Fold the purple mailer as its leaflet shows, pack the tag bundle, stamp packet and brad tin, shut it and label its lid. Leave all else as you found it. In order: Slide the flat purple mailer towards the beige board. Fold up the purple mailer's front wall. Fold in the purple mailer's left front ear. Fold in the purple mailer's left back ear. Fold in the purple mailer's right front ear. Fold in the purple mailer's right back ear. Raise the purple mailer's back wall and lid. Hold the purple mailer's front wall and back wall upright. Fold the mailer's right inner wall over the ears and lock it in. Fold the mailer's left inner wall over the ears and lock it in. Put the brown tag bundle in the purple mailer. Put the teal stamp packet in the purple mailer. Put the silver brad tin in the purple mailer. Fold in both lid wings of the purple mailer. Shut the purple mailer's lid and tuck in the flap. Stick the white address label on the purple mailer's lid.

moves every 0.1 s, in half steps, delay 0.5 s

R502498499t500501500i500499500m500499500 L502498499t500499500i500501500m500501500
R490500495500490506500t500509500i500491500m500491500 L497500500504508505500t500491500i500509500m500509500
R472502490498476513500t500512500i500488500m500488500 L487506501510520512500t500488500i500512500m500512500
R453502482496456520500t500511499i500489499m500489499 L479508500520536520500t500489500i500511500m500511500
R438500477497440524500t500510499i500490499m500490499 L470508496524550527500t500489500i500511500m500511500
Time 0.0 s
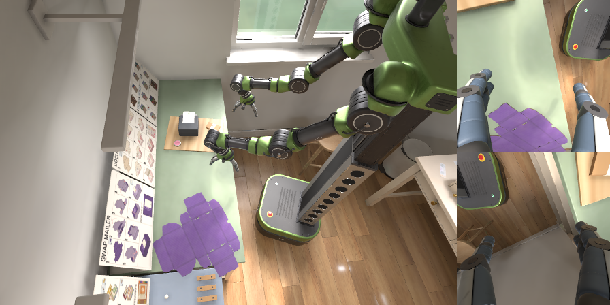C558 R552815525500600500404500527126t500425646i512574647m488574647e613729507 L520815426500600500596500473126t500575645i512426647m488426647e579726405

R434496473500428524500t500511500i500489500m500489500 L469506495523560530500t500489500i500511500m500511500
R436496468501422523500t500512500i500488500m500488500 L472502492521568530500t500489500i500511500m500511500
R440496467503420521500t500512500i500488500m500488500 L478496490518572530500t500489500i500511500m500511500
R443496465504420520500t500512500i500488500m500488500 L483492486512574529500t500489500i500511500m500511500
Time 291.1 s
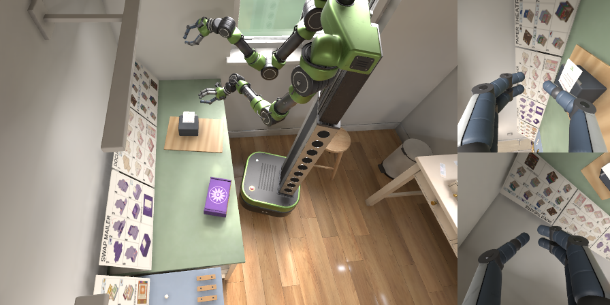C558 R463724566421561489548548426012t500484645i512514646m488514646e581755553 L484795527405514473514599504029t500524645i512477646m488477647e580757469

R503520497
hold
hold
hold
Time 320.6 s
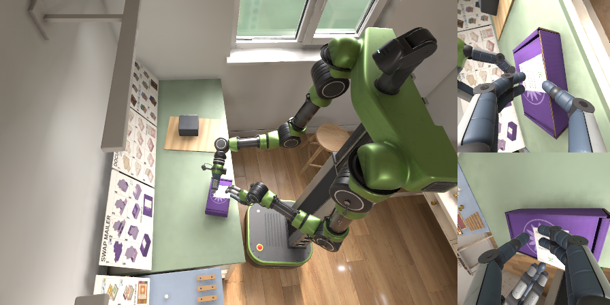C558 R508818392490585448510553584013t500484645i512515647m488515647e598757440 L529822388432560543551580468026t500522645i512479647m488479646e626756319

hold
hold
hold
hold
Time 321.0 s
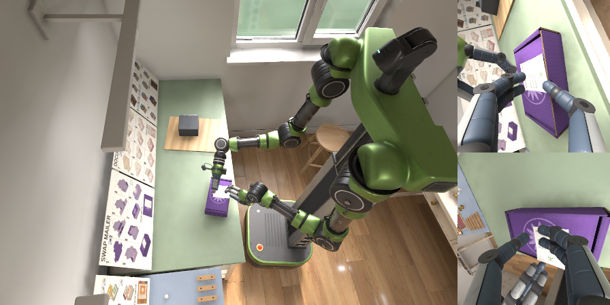C558 R508818392490585448510553584013t500484645i512515647m488515647e598757440 L528821388432560543551580468027t500523645i512479647m488479646e625756320

R508502525493500501500t500505500i500494500m500495500
R515506548486498502500
R528510566t500505500i500494500m500495500
R536514569t500505500i500494500m500495500
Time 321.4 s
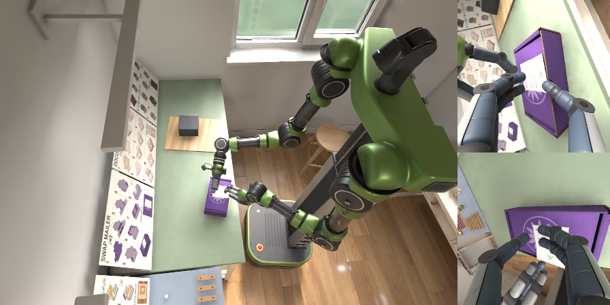C558 R508818392490585448510553584013t500484645i512515647m488515647e598757440 L528821388432560543551580468026t500522645i512479647m488479646e625756320

R540518558497500500500t500505500i500494500m500495500 L503494500504500505500t500500501
R536520545t500505500m500495500 L502490499508500506500
R525520529t500504498i500496498m500496498 L502488496512498511500
R514520517t500509496i500492497m500493497 L500486497516498512500
R507516508t500512494i500490495m500490496 L500488497519496516500
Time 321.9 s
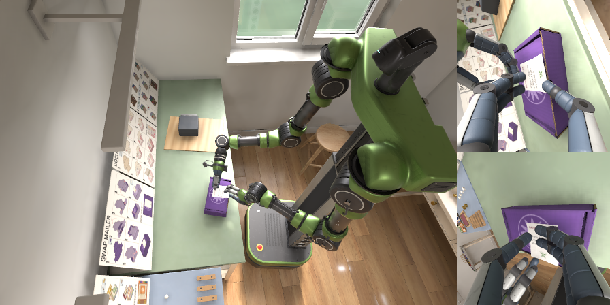C558 R510819398490582443509558581004t500489646i512510647m488510647e599757441 L528821388432560543551580468026t500522645i512479647m488479646e625756320

R501512502t500508497i500494497m500494498 L497486497520496517500t500500499
Rt500501500i500499499m500499500 L496488498520496517500
L496490498520498517500
R503500500 L494492500520498517500
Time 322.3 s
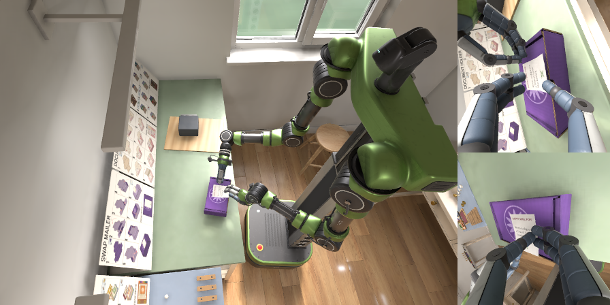C558 R516823406490581442509559580000t500495645i512504647m488505646e603758442 L528820388430555545548583472026t500522646i512479647m488479646e628756318

L494494500519498516500
L494496500517498514500
L496498501515498511500
L494500502509498508500
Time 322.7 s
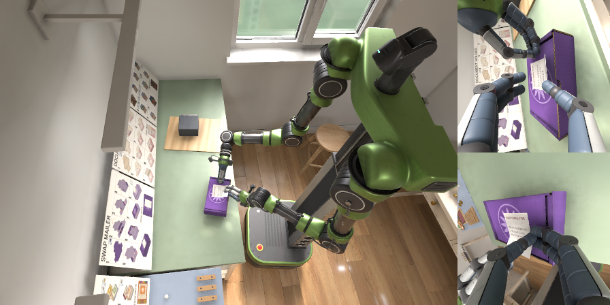C558 R516825407490581442510559580000t500496645i512504646m488503646e603758442 L527817388425544549541590483026t500522645i512479647m488479646e631755317

L494502502
L494504502
L497504503
hold
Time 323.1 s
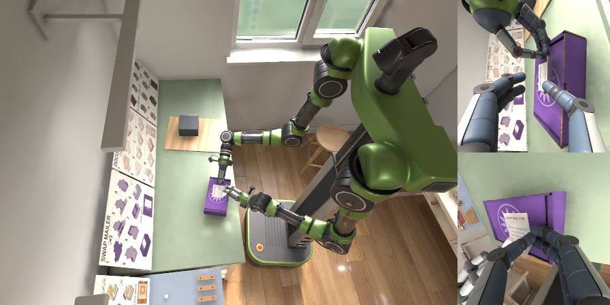C558 R516825407490581442509559580000t500495645i512504646m488503646e603758442 L525816388421531552533594493026t500522645i512479647m488479646e633754316

L501500502
hold
hold
hold
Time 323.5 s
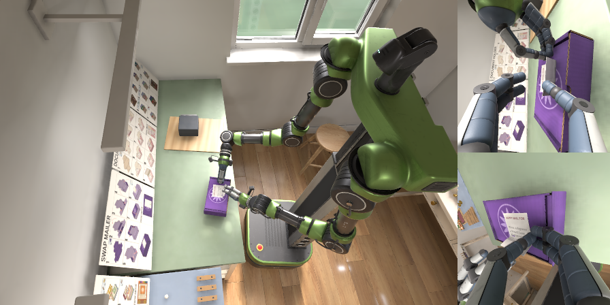C558 R516825407490581442510559580000t500495645i512504646m488503646e603758442 L524817388420528553531595497026t500522645i512479647m488479646e632755317

hold
hold
hold
hold
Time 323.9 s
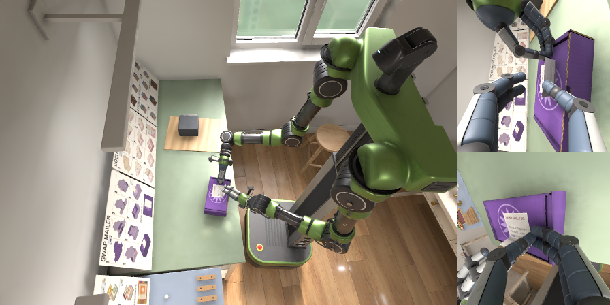C558 R516825407490581442510559580000t500495645i512504646m488503646e603758442 L524817388420528553531595496026t500522645i512479647m488479646e632755317

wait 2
Rt500501499m500501500
hold
Rm500500499
Rt500503499
L498500501498500489500
L496502501497500476500
L493502504497500466500
Rm500499500 L493504504496500461500
L493506504496500459500
L493506501496502459500
L493506501496502459500
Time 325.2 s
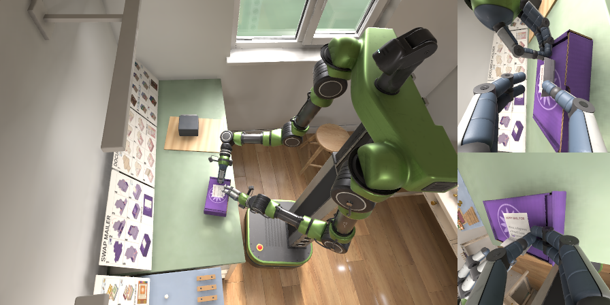C558 R516825407490581442510559580000t500495645i512504646m488503645e603758442 L524817388421533552536593496026t500522645i512479647m488479646e631755318

L493506501494500460500
Rt500502499m500499500 L493508501494500460500
Rm500499500 L493508501494500460500
Rm500500499 L496506501496500471500
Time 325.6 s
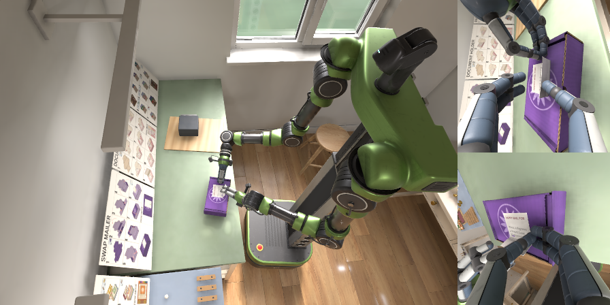C558 R516825407490581442510559580000t500495645i512504646m488503646e603758442 L522819389431551551556583494026t500522645i512479647m488479646e626757323

Rm500500499
hold
hold
hold
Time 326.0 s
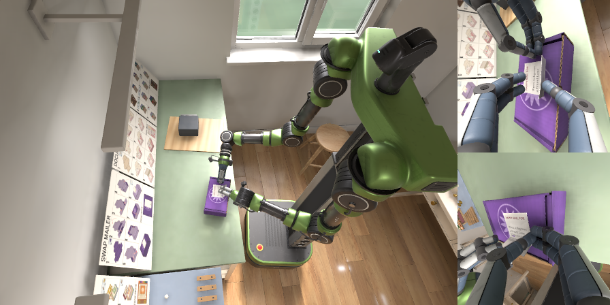C558 R516825407490581442510559580000t500495645i512504646m488503646e603758442 L521821389445567550573567491026t500522645i512479647m488479646e617758328

R502502499 L500500500499500496500t500495500i500505500m500504500
L502504499499500493500
R502504499 L503506500499500493500i500505500m500504500
L507508499t500495500i500505500m500504500
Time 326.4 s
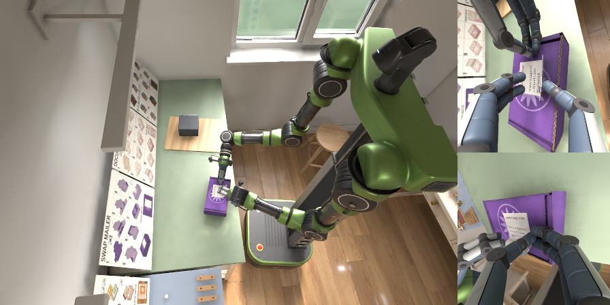C558 R516825407490581442510559580000t500495645i512504646m488503645e603758442 L521821389449571549578562491026t500522645i512479647m488479646e614758329

L507508499t500495500i500505500m500504500
R502504499m500500501 L510506499t500495500i500505500m500504500
Rt500502499 L510506499t500495500i500505500m500504500
L509504498t500495500i500505500m500504500
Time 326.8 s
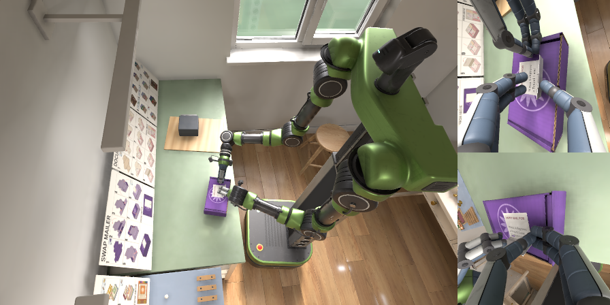C558 R516825407490581442510559580000t500495645i512504646m488503645e603758442 L521822389451572549579560490019t500518645i512483647m488482646e613758329

Rm500501500 L507504499t500495500i500505500m500504500
Lt500495500i500505500m500504500
L504502499t500501500i500502500m500504500
Rt500502499 Lt500501500i500501499m500505500
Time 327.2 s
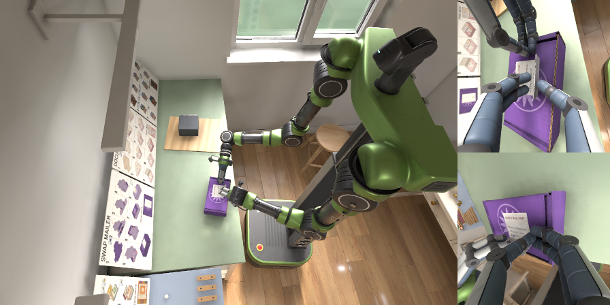C558 R516825407490581442510558581000t500495645i512503646m488503646e603758442 L522823389452573549580559490007t500512645i512489647m488487646e613758329

L503498500m500505500
L500494500t500495498i500505498m500501499
L500492500t500491496i500507497m500503497
L500490500t500488495i500510497m500505497
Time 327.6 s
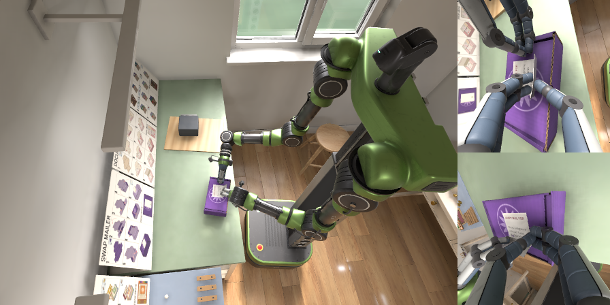C558 R516825407490581442510558581000t500495645i512503646m488502645e603758442 L523824389452573549580559490000t500509646i512492648m488491646e614758329

L500490500i500510496
L497490500
L497492500m500504498
hold
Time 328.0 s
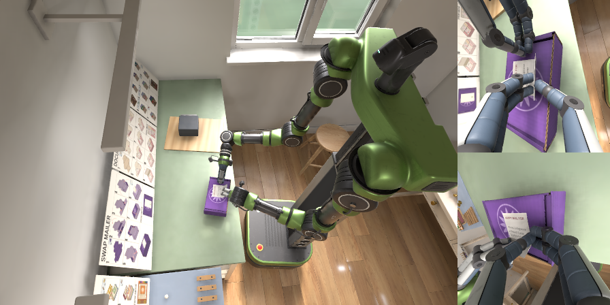C558 R516825407490581442510558581000t500494645i512503646m488502645e603758442 L523823389452573549580559490000t500509645i512493647m488494646e614758329

hold
Li500510496
hold
hold
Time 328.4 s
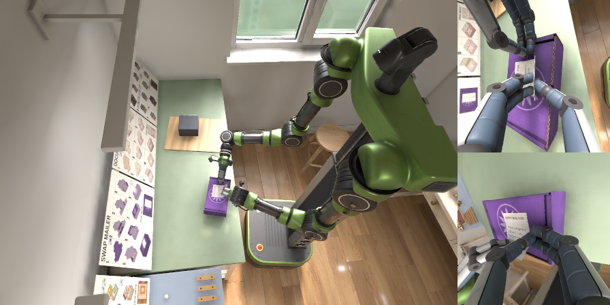C558 R516825407490581442510558581000t500494645i512503646m488502645e603758442 L523822389452573549580559490000t500507645i512493647m488495645e614758329

L497492500500500497500
L493484501499500493500
L487476501499500490500
Rt500502499 L484476500498500489500
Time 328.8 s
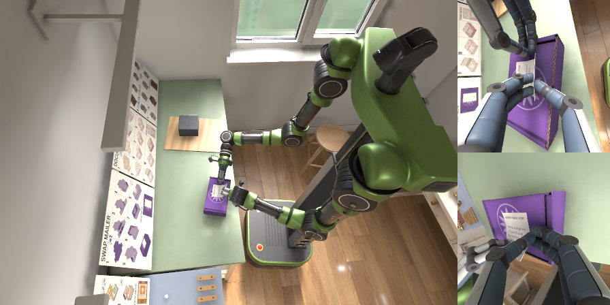C558 R516825407490581442510558581000t500494645i512503646m488502645e603758442 L523822389452573549580559490000t500507645i512494647m488496645e614758329

L482478500498500489500
L482480500498500489500
Ri500499500 L487482501
L493484501499500496500
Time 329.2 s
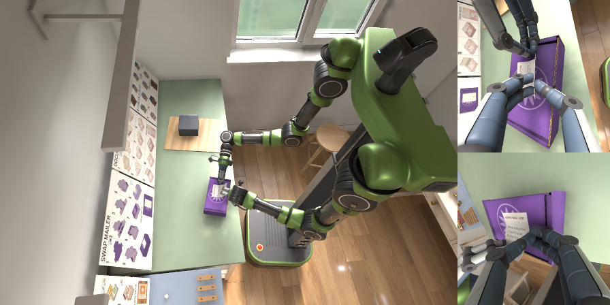C558 R516825407490581442510558581000t500494645i512503646m488502645e603758442 L522820389454574549582557490000t500507645i512494647m488496645e612758330

Ri500499500 L497486500i500510495m500503499
Rm500502501 L497486500
L499486498
Rt500502499 L499488498500500500500
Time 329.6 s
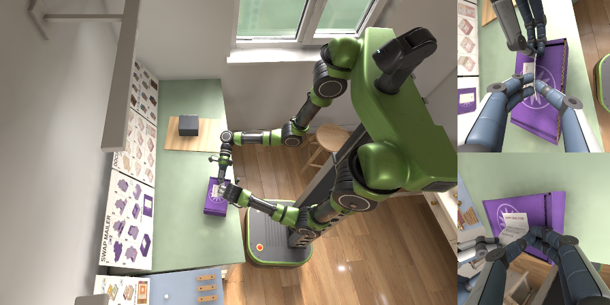C558 R516825407490581442510558581000t500494645i512503646m488502645e603758442 L519817389459578548585551490000t500507645i512494647m488496645e606758332

hold
L502492499
hold
hold
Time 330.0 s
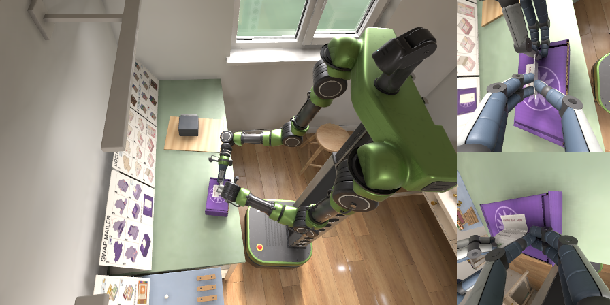C558 R516825407490581442510559580000t500494645i512502646m488502645e603758442 L518815389460578548586550490000t500507645i512494647m488496645e605758333

hold
R502504499 Li500511495m500502499
R503506497
R503508497t500502499
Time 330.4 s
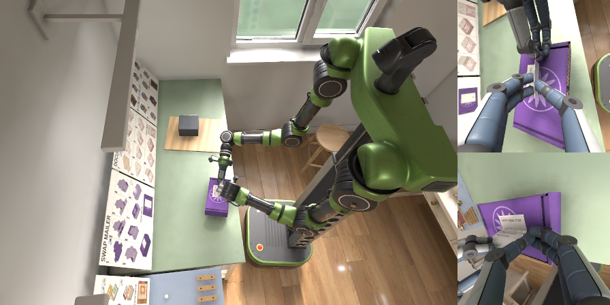C558 R516825407490581442510559580000t500493645i512501645m488501645e603758442 L518814390460578547586550490000t500507645i512494647m488496645e605758333

R502508496m500503501
R502508496
R502510496 Lt500495498i500506498
R502512499i500501500 Li500506497m500504498
Lm500505498
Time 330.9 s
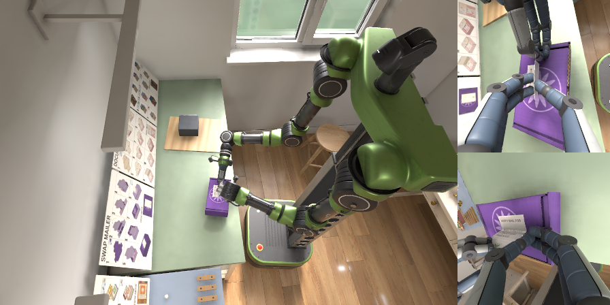C558 R516825407490581442509559580000t500493645i512501645m488501645e603758442 L518814390460578547586550490000t500506645i512495646m488495645e605758333

L500500500t500494497
Rm500506502
hold
Lt500493497
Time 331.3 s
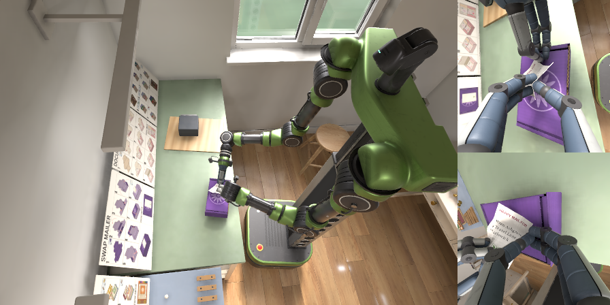C558 R516825406490581442509559581000t500493645i512501645m488500644e602758442 L518814389460578548586550490000t500505644i512497646m488494645e605758333

Rt500502499 Li500507497
Lm500505498
R503508500t500501499i500504501m500507502 L503500500506492500500
R503502500t500496500i500509502m500512503 L507502499514480504500
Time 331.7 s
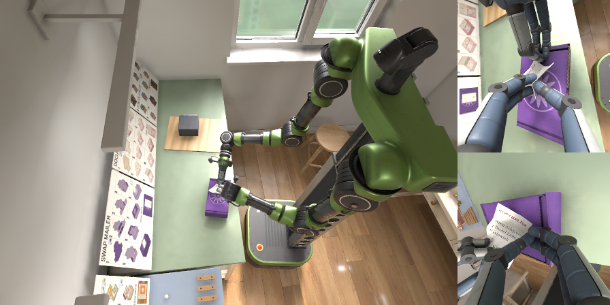C558 R516826406490581442509558581000t500492645i512500645m488499644e602758442 L518814389460578548586550490000t500505644i512497645m488494645e605758333

R503494500t500491500i500514502m500517503 L510504496522468507500
R503486503t500490501i500515502m500518503 L513506497529460509500
R500476503i500515502m500517503 L513506494532456509500
R494468502t500498500i500512502m500514503 L515506495533456508500
R483460493503498503500i500507501m500510502 L512506495534456505500
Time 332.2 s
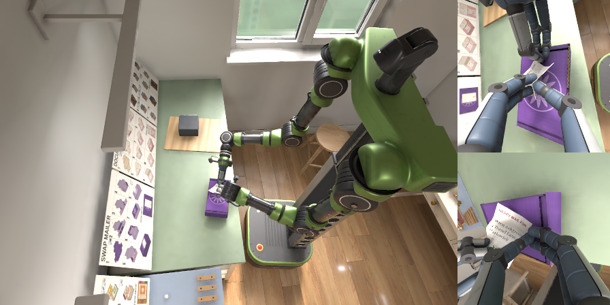C558 R516826406490581443510558581000t500492645i512500645m488499644e602758442 L518814389459577548586551493000t500505644i512497646m488494645e607758332

R469456477511494506500t500501500i500500501m500501500 L510508496534456502500
R459460464515492511500i500497500m500497500 L509510498531458499500
R453470461512496514500m500495500 L509512498527464498500
R457484463507500515500t500501500 L506512498520472493500
